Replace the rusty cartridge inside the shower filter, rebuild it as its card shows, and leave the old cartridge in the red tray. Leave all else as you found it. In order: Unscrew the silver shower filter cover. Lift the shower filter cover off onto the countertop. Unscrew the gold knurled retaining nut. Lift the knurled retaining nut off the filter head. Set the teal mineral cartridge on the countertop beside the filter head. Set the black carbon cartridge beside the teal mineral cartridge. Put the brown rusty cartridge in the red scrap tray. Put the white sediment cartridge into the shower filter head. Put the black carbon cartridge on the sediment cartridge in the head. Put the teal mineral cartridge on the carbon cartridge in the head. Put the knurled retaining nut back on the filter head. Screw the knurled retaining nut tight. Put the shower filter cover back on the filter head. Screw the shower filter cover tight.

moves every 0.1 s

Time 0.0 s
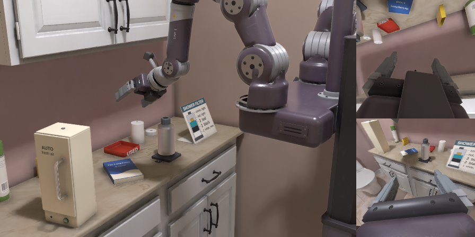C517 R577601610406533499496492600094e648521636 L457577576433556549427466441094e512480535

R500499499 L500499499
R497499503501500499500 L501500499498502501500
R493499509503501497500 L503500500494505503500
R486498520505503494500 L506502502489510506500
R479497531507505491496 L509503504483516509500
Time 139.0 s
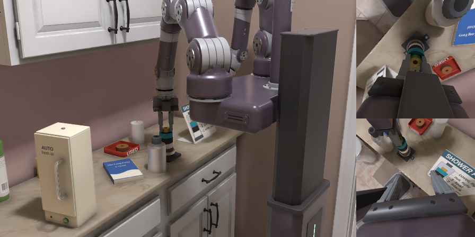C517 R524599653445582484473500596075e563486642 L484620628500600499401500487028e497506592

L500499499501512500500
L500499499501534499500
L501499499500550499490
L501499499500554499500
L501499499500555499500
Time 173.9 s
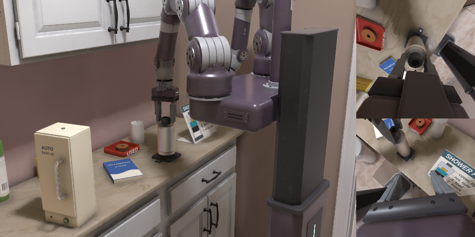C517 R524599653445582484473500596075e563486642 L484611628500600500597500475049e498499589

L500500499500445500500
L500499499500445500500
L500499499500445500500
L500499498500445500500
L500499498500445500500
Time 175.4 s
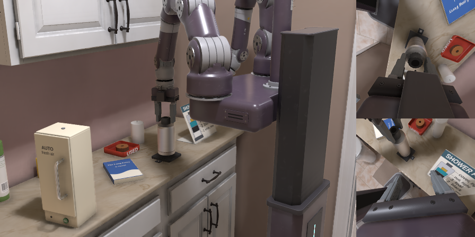C517 R524599653445582484473500596075e563486642 L484611628500600500403500525049e498499589

L500499498500449501500
L500499499500469501500
hold
L501500499500499500500
L501500498500500500479
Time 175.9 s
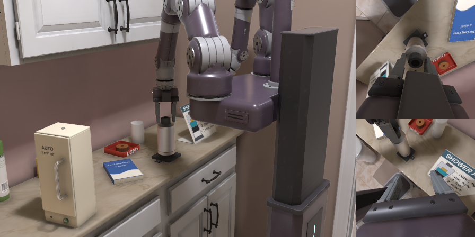C517 R524599653445582484473500596075e563486642 L484611628499600499401499487049e498499589

L500499498
hold
hold
L500499498501504500500
L500499499501524500500
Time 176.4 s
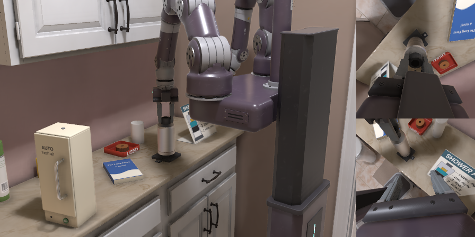C517 R524599653445582484473500596075e563486642 L484611628499600500401499489035e498499589

L500499499500544499490
L500499499500553499500
L501499499500555499500
L501499499500555499500
L501499498500555498500
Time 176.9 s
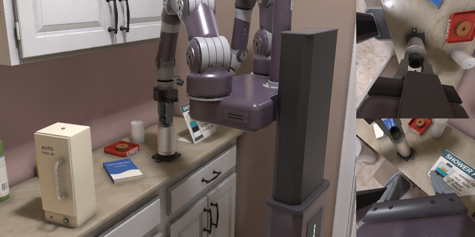C517 R524599653445582484473500596075e563486642 L484611628499600500434499575035e498499589

L501499498500555498500
L501499498499555498500
L501499498499554498500
L501499498499555498500
L501499498499555498500
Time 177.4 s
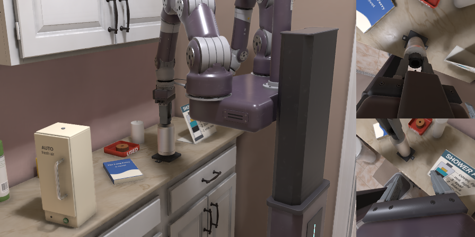C517 R524599653445582484473500596075e563486642 L484611628499600502541499591035e498498589

L501499498499555499500
L501499498499555499500
L501499498499556499500
L501499498498556499500
L501499498498556499500
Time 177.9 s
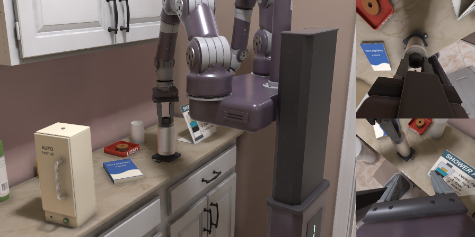C517 R524599653445582484473500596075e563486642 L484611628500600501600500510035e498499589

L501499498499554500500
L501499498499554500500
L500499498499555500500
L500499498499555500500
L500499498499555500500
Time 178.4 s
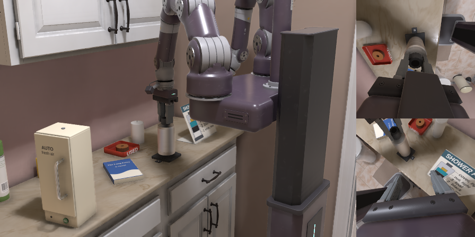C517 R524599653445582484473500596075e563486642 L484612628500600500559500419035e498499589

L500499498499556500500
L500499498499556500500
L500499498499555500500
L500499498499556500500
L500499498499559499500
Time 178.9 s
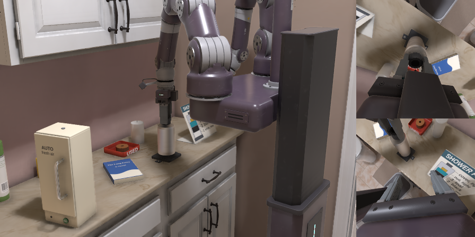C517 R524599653445582484473500596075e563486642 L484612628499600500463500407036e498499589

L500499498499560499500
L499499499499556499500
L499499499499537500500
L499499499499516500500
hold
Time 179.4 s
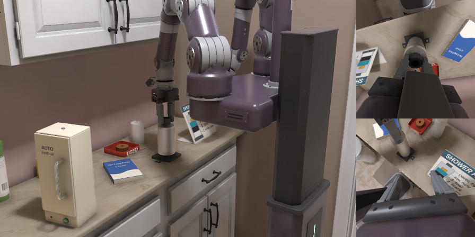C517 R524599653445582484473500596075e563487642 L484612628500600500418500443036e498499589

L500500499500506501500
hold
hold
L500500498500505501535
hold
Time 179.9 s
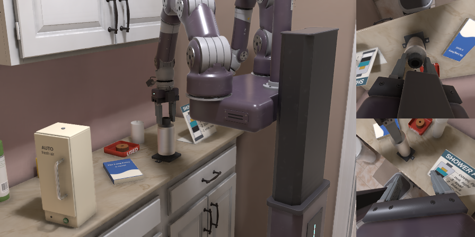C517 R524599653445582484473500596075e563487642 L484612628500600500416500445062e498499589

hold
hold
hold
hold
L500492499
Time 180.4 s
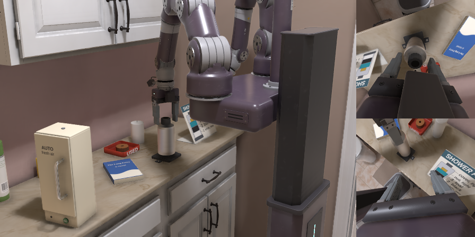C517 R524599653445582484473500596075e563486642 L484612628499600499415499447070e498499589

L500484499
L499472495501497501500
L498466489501494503500
L497471482502491506500
L496483476503488509500
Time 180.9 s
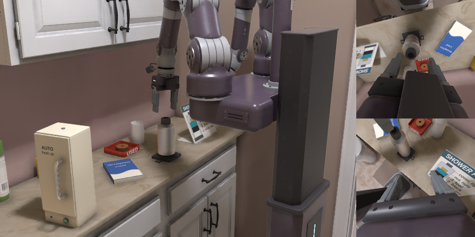C517 R524599653445582484473500596075e563486642 L483598623492600502421495439070e501488582

L494489473504486510500
L494491473504485509500
L494492473505485509500
L495492473505486509500
L495491473506486509500
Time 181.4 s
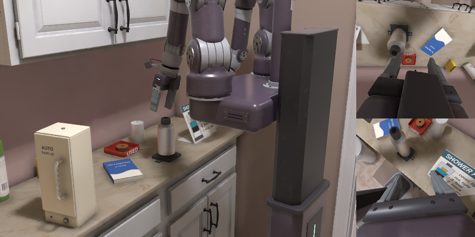C517 R524599653445582484473500596075e563487642 L480593609474596507442490419070e506481570

L495491473506486509500
L495492474506487508500
L495493477506489507500e508498477
L496495483505491506500e506498485
L498497489503494504500e504499491
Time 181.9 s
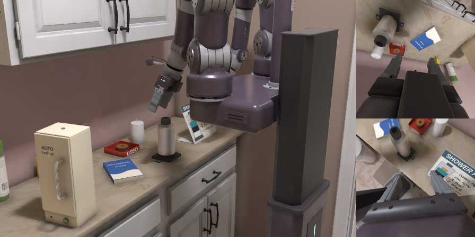C517 R524599653445582484473500596075e563487642 L478590598460591510461493408070e511479557

Re499500501 L499498494e501500496
Le500500499
hold
hold
hold
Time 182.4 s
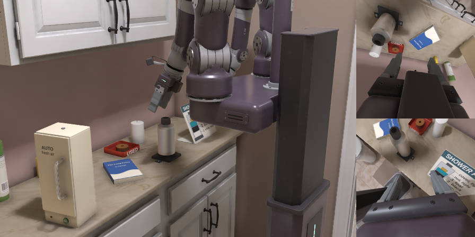C517 R524599653445582484473500596075e563486642 L478590597459591510462493408070e512479556

hold
hold
hold
hold
hold
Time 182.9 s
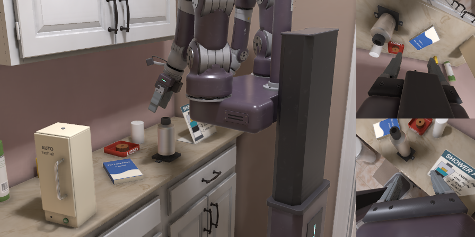C517 R524599653445582484473500596075e563486642 L478590597459591510462493408070e512479556

done
